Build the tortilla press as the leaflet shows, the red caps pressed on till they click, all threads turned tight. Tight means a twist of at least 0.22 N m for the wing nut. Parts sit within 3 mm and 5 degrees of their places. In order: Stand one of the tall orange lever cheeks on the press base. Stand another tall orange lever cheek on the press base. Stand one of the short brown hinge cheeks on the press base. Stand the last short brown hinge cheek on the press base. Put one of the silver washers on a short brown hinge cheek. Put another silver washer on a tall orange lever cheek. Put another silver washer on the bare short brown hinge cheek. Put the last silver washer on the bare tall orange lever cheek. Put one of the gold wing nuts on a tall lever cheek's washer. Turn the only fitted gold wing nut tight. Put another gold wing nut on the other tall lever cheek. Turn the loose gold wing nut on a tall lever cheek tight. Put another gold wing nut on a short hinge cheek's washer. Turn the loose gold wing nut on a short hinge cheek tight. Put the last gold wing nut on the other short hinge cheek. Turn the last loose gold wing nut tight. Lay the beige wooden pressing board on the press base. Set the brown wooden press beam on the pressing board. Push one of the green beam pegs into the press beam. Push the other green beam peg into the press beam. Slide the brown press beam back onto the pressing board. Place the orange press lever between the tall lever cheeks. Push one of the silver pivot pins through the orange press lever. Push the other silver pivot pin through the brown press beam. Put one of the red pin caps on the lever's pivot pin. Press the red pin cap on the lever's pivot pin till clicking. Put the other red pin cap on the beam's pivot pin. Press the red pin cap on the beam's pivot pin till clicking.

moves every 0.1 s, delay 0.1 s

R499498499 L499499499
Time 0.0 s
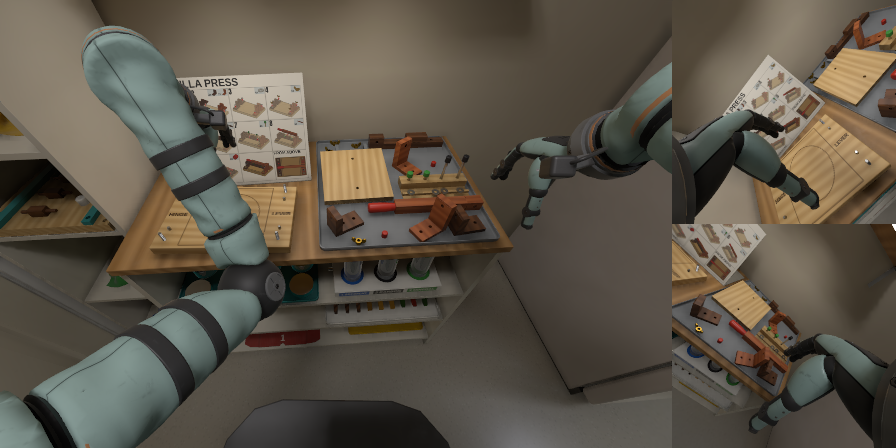C550 R565566323500600500502500600080t513490603i518589604m503590605e629539266 L450571354500600500498500400081t513510603i518411604m503410605e471586297

L498497499501500500500
L498491501503500500500
L497481505508501501500
L496471509513502502500
L496461511516503503500e471497513
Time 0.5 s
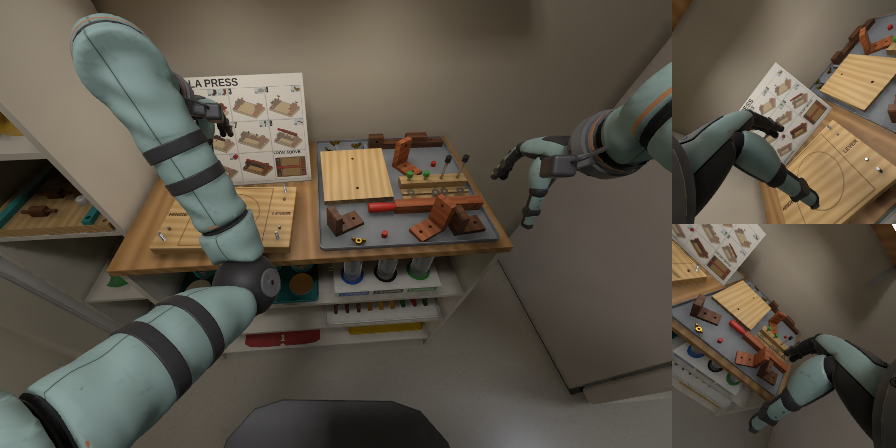C550 R565566323500600500502500600080t513490603i518589604m503590605e629539266 L450566357499600509497508400081t513510603i518411604m503410605e469585298

L499452510520505504500e463494515
L503446508522507506500e458492515
L509444504523510508500e452488515
L516446499523513510500e445485512
L522454495521516512500e440481508
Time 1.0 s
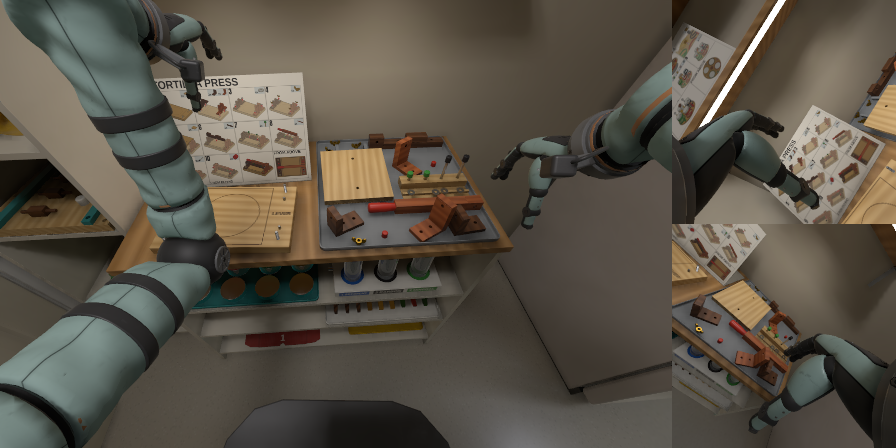C550 R565566323500600500502500600080t513490603i518589604m503590605e629539266 L452538363491588547481544413081t513510603i518411604m503410605e450580306

L527468492516518514500e436477503
L528486489510519515500e434473497
L525505488504519516500e434470490
L517524488497518515500e436468483
L506539488490515513500e439466476
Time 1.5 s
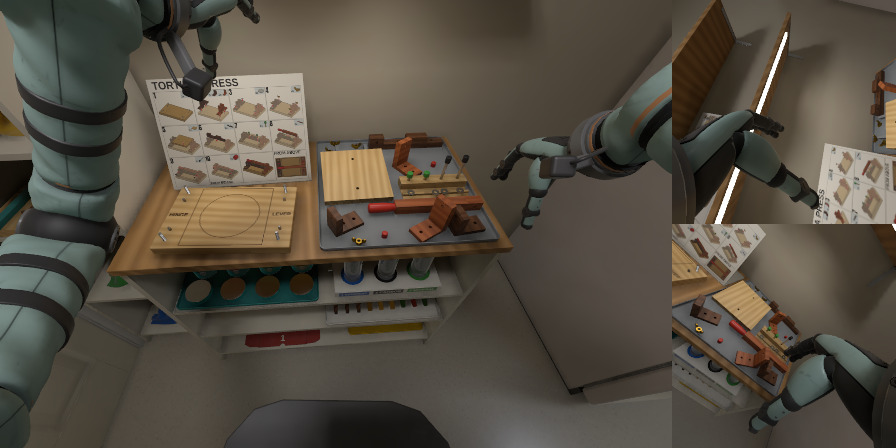C550 R565566323500600500502500600080t513490603i518589604m503590605e629539266 L467530359487573567441549435081t513510603i518411604m503410605e416566307

L492550488485511510500e444464469
L478555486480506507500e448465463
L466555482477501503500e454465458
L459551479477497498500e462465455
L455545477478493495500e468470454
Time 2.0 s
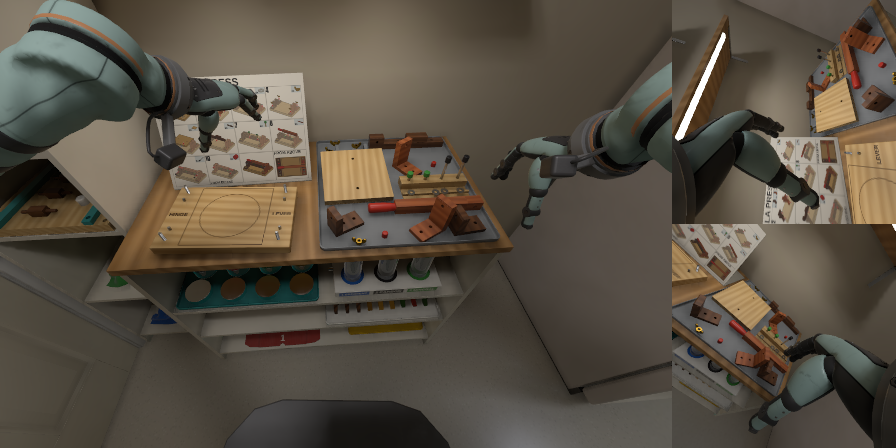C550 R565566323500600500502500600080t513490603i518589604m503590605e629539266 L457559351482589542428518433081t513510603i518411604m503410605e386547289

L455537476480489493500e476475456
L458529477482487491500e482478459
L463521478486487490500e487481462
L469515480489488491500e491484467
L476510484492489493500e495489476
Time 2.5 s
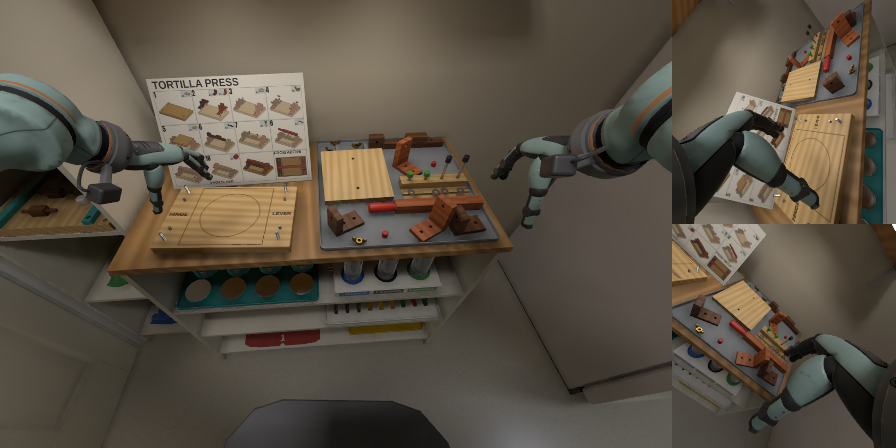C550 R565566324500600500502500600080t513490603i518589604m503590605e629539266 L434578338493599508447503416081t513510603i518411604m503410605e373533265

L483507488494491495500e497493483
L490503493496495497500
L496500497499498498500
hold
hold
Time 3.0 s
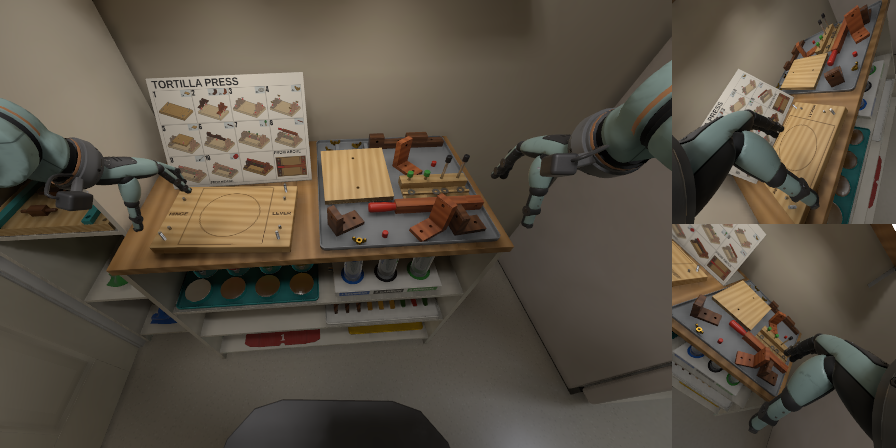C550 R565566324500600500502500600080t513490603i518589604m503590605e629539266 L428581333501600500457500410081t513510603i518411604m503410605e371528255

hold
hold
L500498498
L500497498
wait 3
R500503499e500496498 L501503499
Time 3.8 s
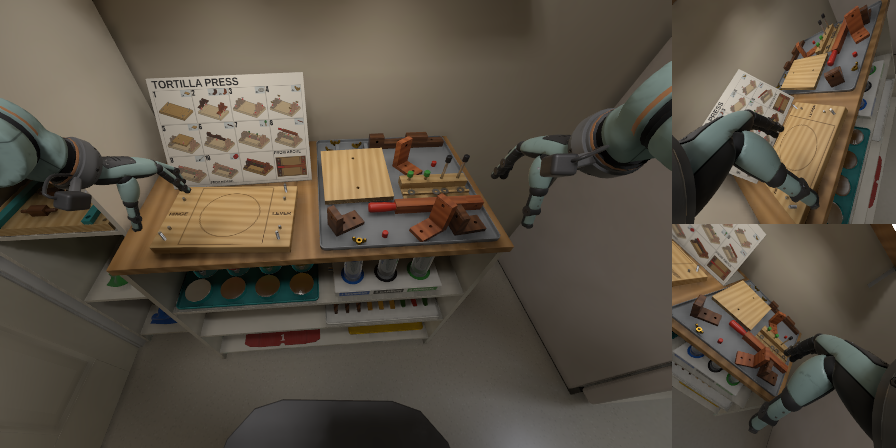C550 R565566324500600500502500600080t513490603i518589604m503590605e629539266 L428580333500600500457500410081t513510603i518411604m503410605e371528255

R500511500e501496496 L501511499499500500500e499516504
R500519500e501503497 L500519499e498525504
R500522500e501509498 L500523500e498525503
R500518499e501510499 L500518500e499521502
R501515498e501510499 L500515498e499519500
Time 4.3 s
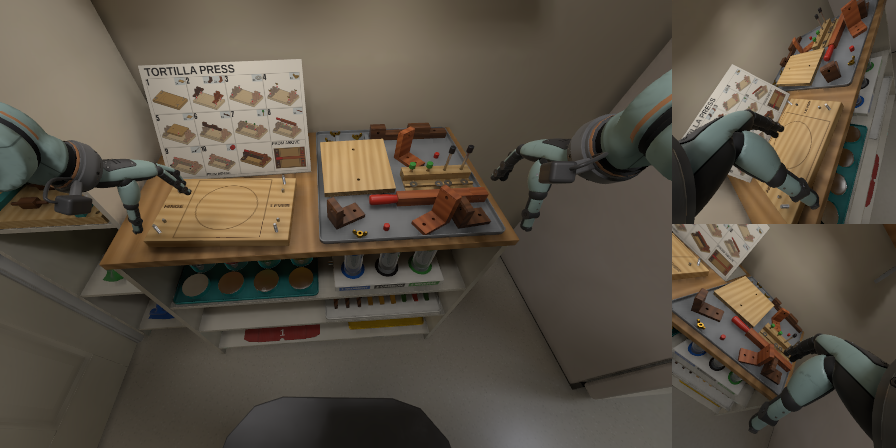C551 R565568321500600500502500600080t513490603i518589604m503590605e630534262 L428582331500600499456499410081t513510603i518411604m503410605e370530254

R501509497e500509499 L500508497e500515499
R501501497e500506500 L500501497501500500500e501509498
L500497498
R500497498
L500499499
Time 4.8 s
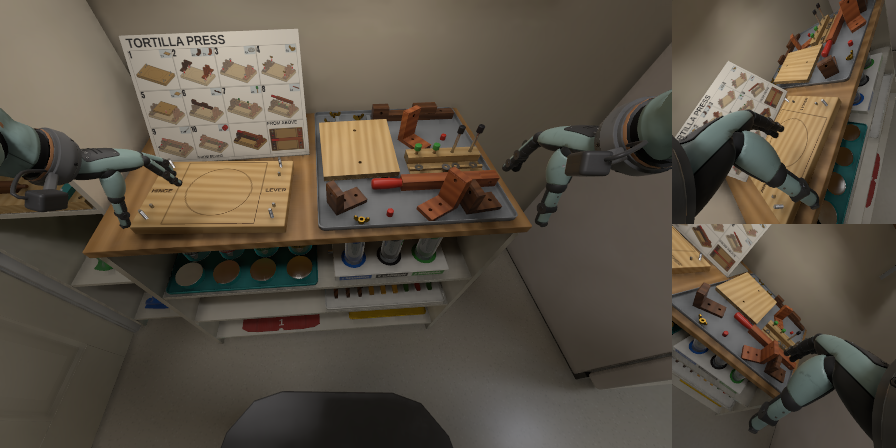C553 R565564316500600500502500600080t513490603i518589604m503590605e630529256 L428578326500600500456500410081t513510603i518411604m503410605e370528248

hold
B501501502
B507506512
B517515528
B526524543
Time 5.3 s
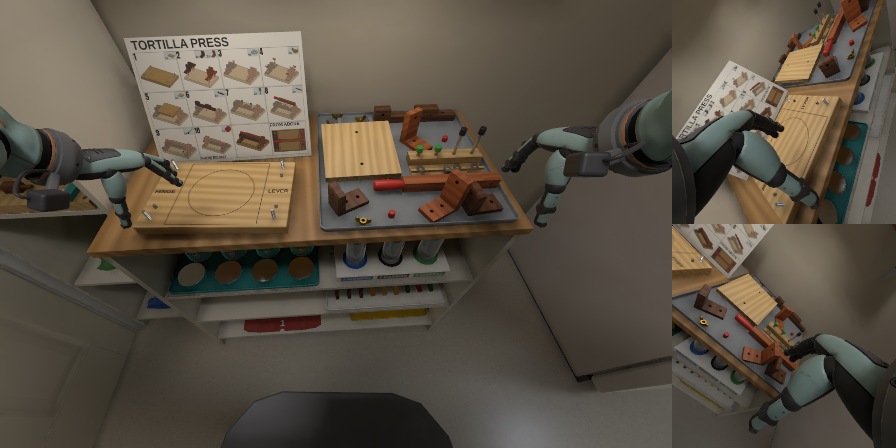C552 R565564317500600500502500600080t513490603i518589604m503590605e629529258 L427578327500600500457500410081t513510603i518411604m503410605e369528250

B533531555
B537534562
B537535563
B535533559
B530528551
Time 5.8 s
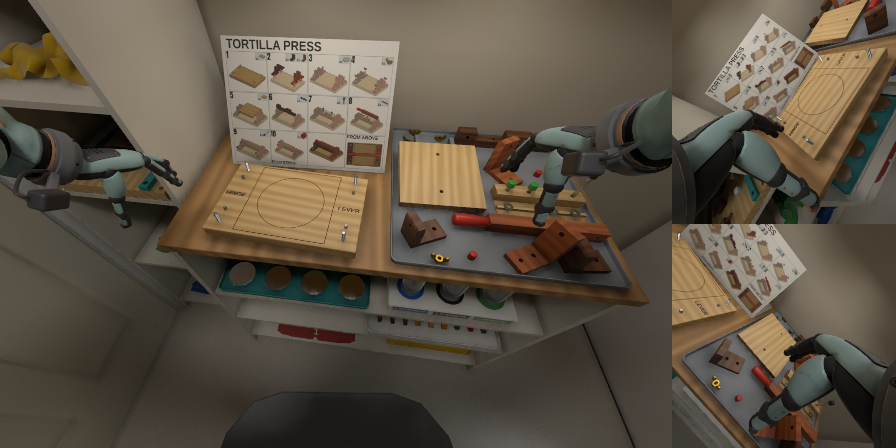C553 R565564317500600499502501600080t513490603i518589604m503590605e630529256 L428579326501600499457500410081t513510603i518411604m503410605e370528247

B522521538
B512512522
hold
hold
hold
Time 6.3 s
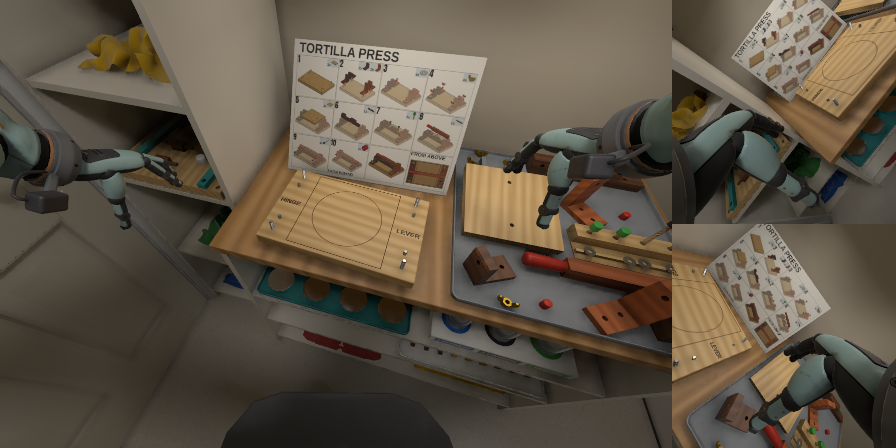C553 R566564316500600500502500600080t513490603i518589604m503590605e632528254 L429579325501600500456500410081t513510603i518411604m503410605e372527247

hold
hold
hold
hold
hold
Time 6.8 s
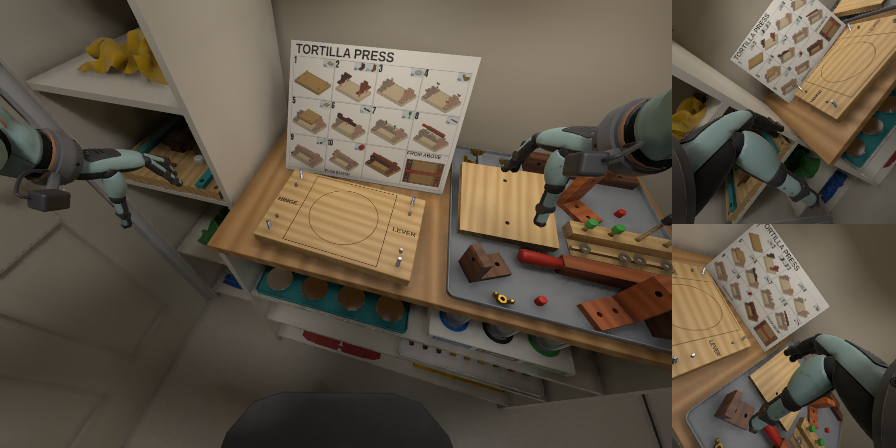C553 R565564317500600500502500600080t513490603i518589604m503590605e630529257 L428579326500600500456500410081t513510603i518411604m503410605e370528249

hold
hold
R513503507500499499500t500505501i500495501m500495500
R526508516500497497500t500510501i500490501m500489500
R538511523500495495500t500511501i500488501m500488500
